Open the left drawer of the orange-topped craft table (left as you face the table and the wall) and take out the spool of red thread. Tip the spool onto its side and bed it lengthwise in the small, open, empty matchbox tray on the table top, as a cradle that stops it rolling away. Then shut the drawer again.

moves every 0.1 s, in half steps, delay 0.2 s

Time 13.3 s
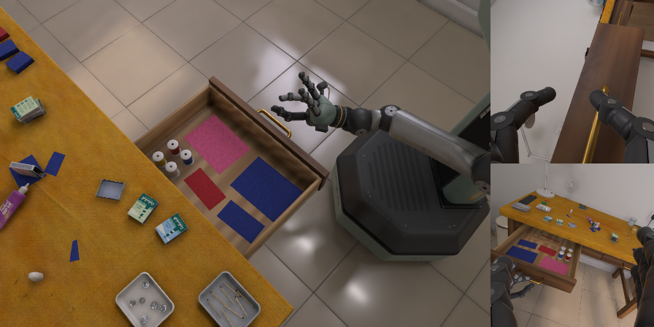C564 R536605438439519423423463552126t500425645i523574647m500574647r477574647e624647513 L521689388405471508472595514035t500528645i523397629m500475647r477397629e640687330

L465454492547526475500
L461458489552526472500
L459458489554526472500
L457458489554528472500
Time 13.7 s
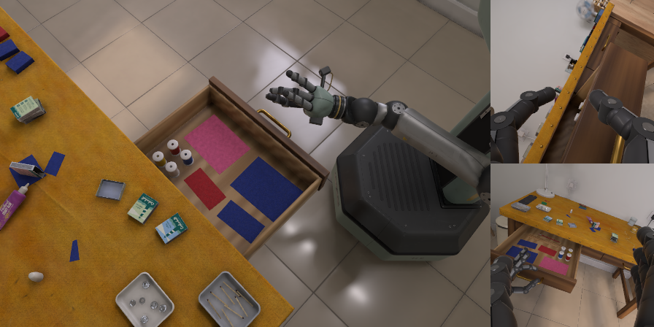C564 R536605437439519423423463552126t500425645i523574647m500574647r477574647e624647513 L513680387403486518497586551035t500528645i523397629m500475647r477397629e640687324

L457460487552528472500
L457460487552528472500
L457464487550524472500e453498468
L456470485548518468500e449496476
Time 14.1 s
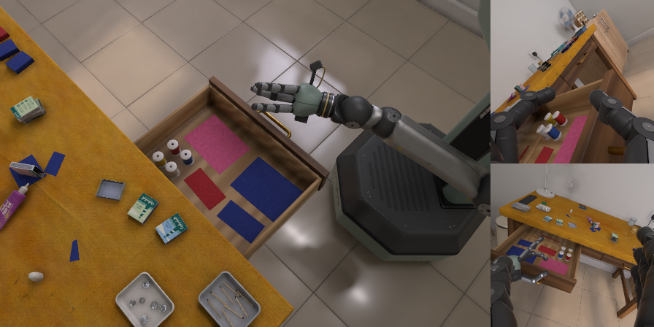C564 R536605437439519423423463552126t500425645i523574647m500574647r477574647e624647513 L504673386406496533523562575035t500528645i523397629m500475647r477397629e634687318

L452482482539508464500
L444494477529498457500
L439508474518488452500
L437520470506480446500
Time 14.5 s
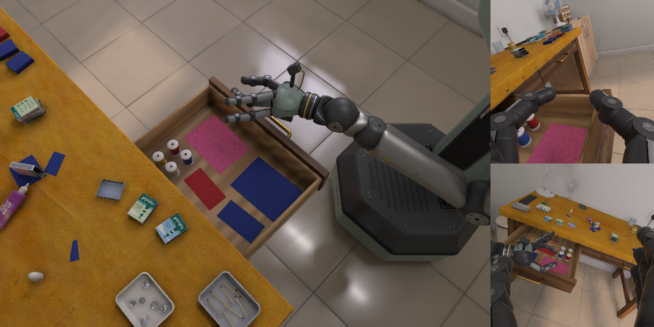C564 R536605437439519423423463552126t500425645i523574647m500574647r477574647e624647513 L493670382409511539541529587035t500528645i523397629m500475647r477397629e623686317

L433526468501474442500
L433526468499472441500
L435528472499472441500
L433528470499472439500
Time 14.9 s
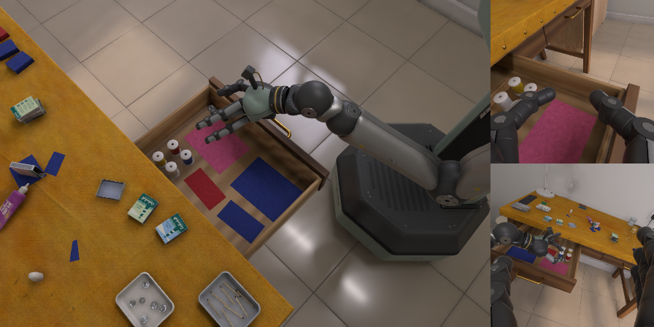C564 R536605438439519423423463552126t500425645i523574647m500574647r477574647e624647513 L476677374417551522530509595035t500528645i523397629m500475647r477397629e605682329

L435524472499474443500
L447520475498478453500
L460516481498484464500
L473508487499488476500
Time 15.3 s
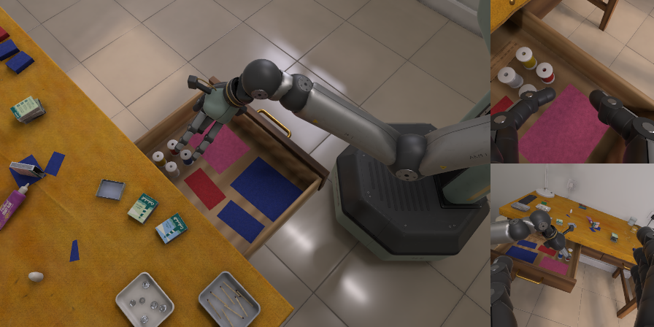C564 R536605437439519423423463552126t500425645i523574647m500574647r477574647e624647513 L464683369438578509516501599035t500528645i523397629m500475647r477397629e581668337

L489504493499494488500
hold
L500498498500500498500
hold
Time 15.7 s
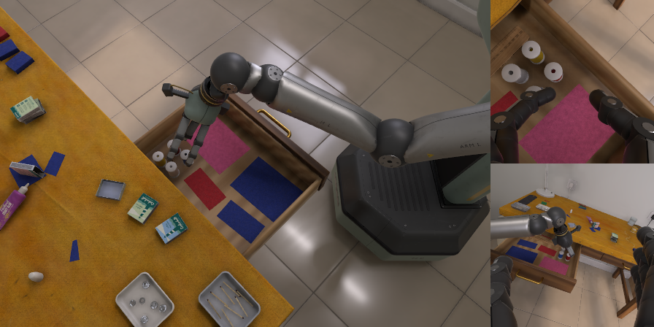C564 R536605437439519423423463552126t500425645i523574647m500574647r477574647e624647513 L460684367447585505510500600035t500528645i523397629m500475647r477397629e574661339

L502498498
L500502498
L497506496500500500500
L491516491500500498500
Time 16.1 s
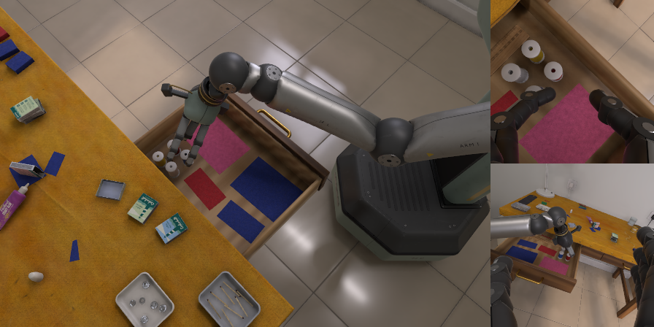C564 R536605437439519423423463552126t500425645i523574647m500574647r477574647e624647513 L460685367448585505510500600035t500528645i523397629m500475647r477397629e573660339

L486528486501500494500
L480534485499500494500
L478538483499500494500
L480538483
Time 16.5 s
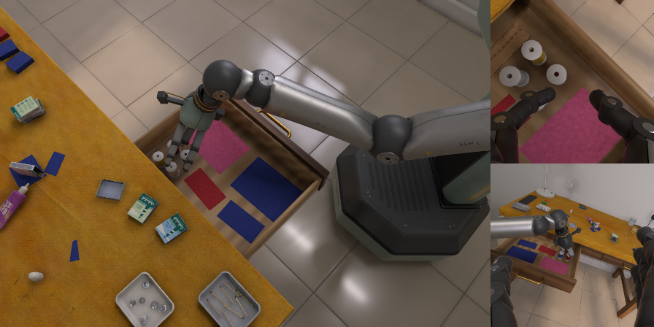C564 R536605437439519423423463552126t500425645i523574647m500574647r477574647e624647513 L456692364451587505510500600035t500528645i523397629m500475647r477397629e571658340

L483530488500500498500
L487524490500500498500t500497500m500503500
L491520493t500495500m500505500
L495516493
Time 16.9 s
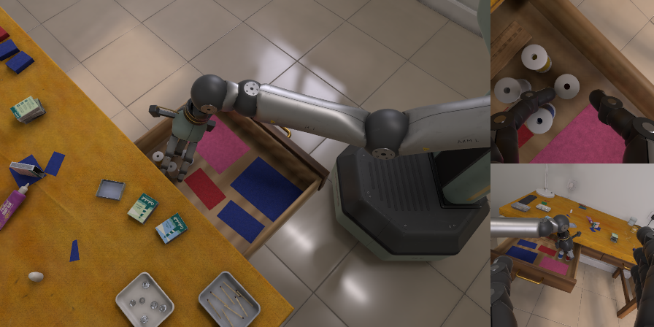C564 R536605437439519423423463552126t500425645i523574647m500574647r477574647e624647513 L452699362454588505510500599033t500527645i523397629m500476646r477397629e568653340

L497508494t500495500m500505500
L499502494t500495500m500505500
Lt500495500m500505500
L502500496t500495500m500505500
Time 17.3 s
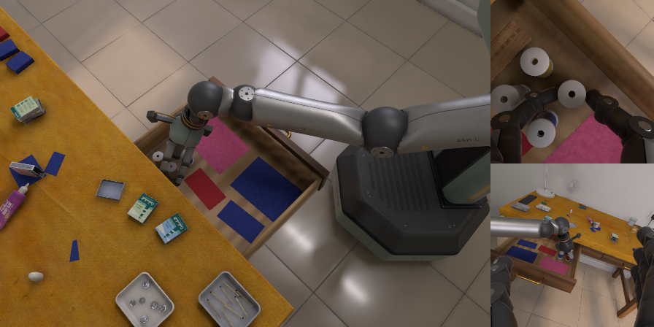C564 R536605437439519423423463552126t500425645i523574647m500574647r477574647e624647513 L451701361453588505510500599022t500521645i523397629m500481647r477397629e567653340

Lt500495500m500505500
L502498496t500495500m500505500
Lt500495500m500501500
Lt500499500m500503499
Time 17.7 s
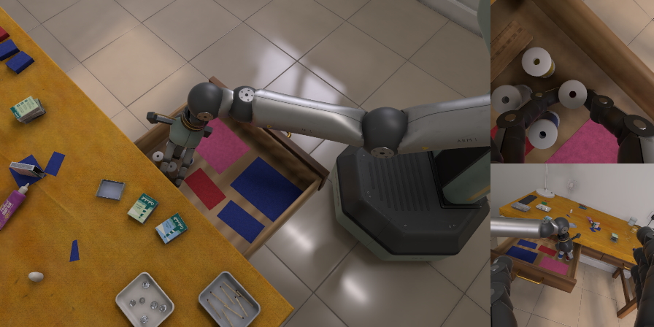C564 R536605437439519423423463552126t500425645i523574647m500574647r477574647e624647513 L451701360453588505510500599014t500517645i523397629m500485647r477397629e567653340

Lt500497498i500505504m500507497r500505504
Li500506505m500508497r500506505
Lt500495498i500506505m500509497r500506505
Li500506505m500508498r500506505
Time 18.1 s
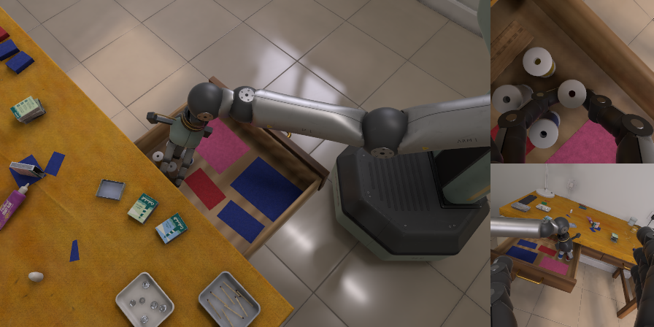C564 R536605437439519423423463552126t500425645i523574647m500574647r477574647e624647513 L451701360453588505510500599012t500516645i523401632m500486646r477401632e567653340

L502494500i500506505m500507498r500506505
L502490500i500507505r500507505
L504480500
L508468501
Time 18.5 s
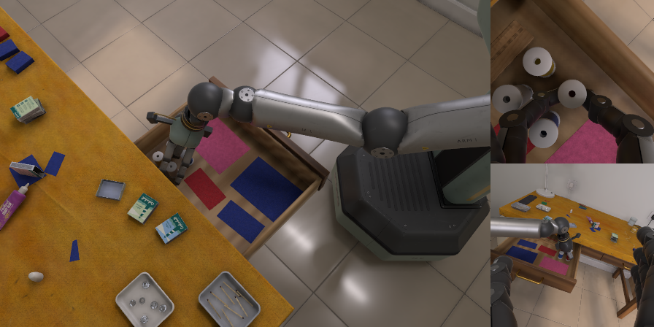C564 R536605437439519423423463552126t500425645i523574647m500574647r477574647e624647513 L451700361453588505510500599012t500516645i523407637m500486647r477407637e567653340

L512452503i500503502r500503502
L514434504
L512420503
L510412503
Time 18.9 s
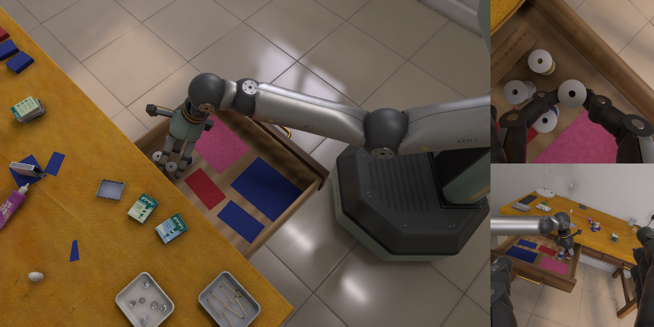C564 R536605437439519423423463552126t500425645i523574647m500574647r477574647e624647513 L453688362453588505510500600012t500516645i523412640m500486647r477412640e568654340

L506418501
L504442498
L502464498
hold
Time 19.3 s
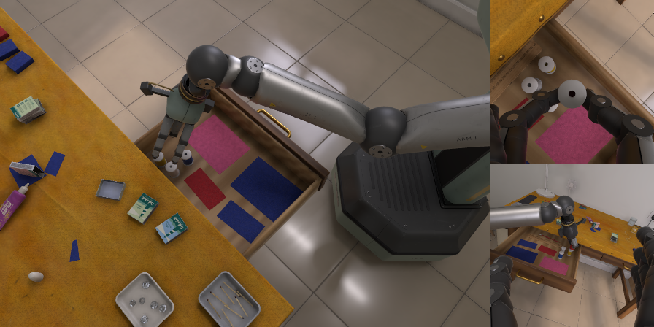C564 R536605437439519423423463552126t500425645i523574647m500574647r477574647e624647513 L454674362453588505510500600012t500516645i523412640m500486647r477412640e565650339

L502496498
hold
hold
L500496496496506502500
L499492494492512501500
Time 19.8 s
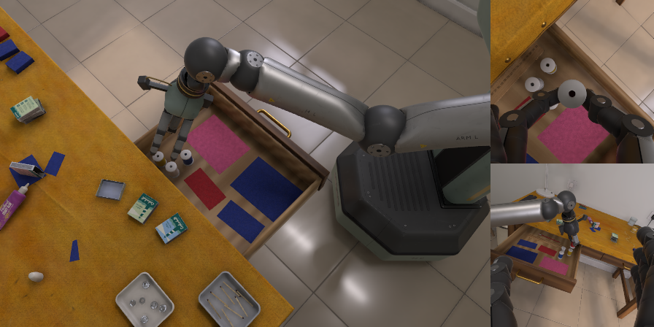C564 R536605437439519423423463552126t500425645i523574647m500574647r477574647e624647513 L454672362453588505510500600012t500516645i523412640m500486647r477412640e565650339

L497488490484522502500
L498484486475532503500
L496478481469542504500
L494476479465548504500
